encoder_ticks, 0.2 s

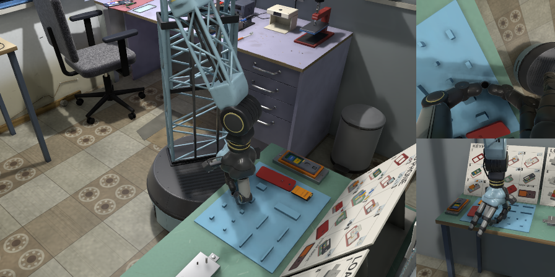R joints 29 80 28 91 110 -30 39, 704 -85 9, -1 -1 -100, -100 -9 1, 10, tips 0 -19 158, 30 119 161, 0 14 160, -30 119 162. Torso joints 790. Camera 1421 -356 798, -77 20 -61, 26 97 0
2372,2955,2366,3081,3296,1706,2494,10,0,-19,158,30,119,161,0,14,160,-30,119,162,790

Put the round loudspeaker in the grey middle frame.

2373,2955,2366,3081,3296,1706,2493,0,0,-16,157,30,116,164,0,11,159,-30,118,163,790
